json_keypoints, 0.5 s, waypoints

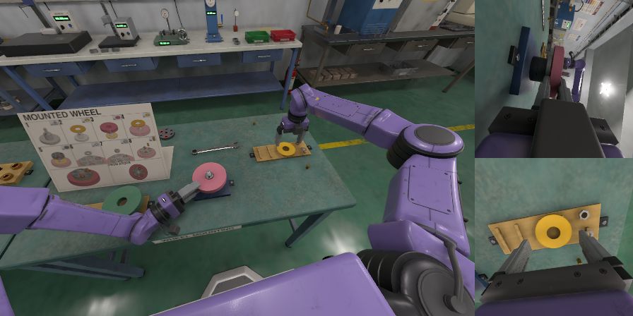R 578 -372 68, 0 -1 -100, -7 -100 1, 94. L 447 49 68, 48 -88 0, 0 0 100, 19. Base. Head -14 50. Camera 126 -19 585, 62 -16 -77, -25 -97 0
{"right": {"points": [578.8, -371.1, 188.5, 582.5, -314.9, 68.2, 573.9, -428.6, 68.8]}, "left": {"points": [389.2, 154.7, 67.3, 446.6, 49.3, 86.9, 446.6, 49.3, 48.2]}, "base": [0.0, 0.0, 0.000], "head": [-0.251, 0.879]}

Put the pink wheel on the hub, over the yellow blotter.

{"right": {"points": [578.0, -371.1, 188.9, 581.8, -314.9, 68.6, 573.3, -428.5, 69.3]}, "left": {"points": [388.5, 155.0, 66.9, 445.8, 49.7, 93.2, 445.9, 49.5, 41.5]}}
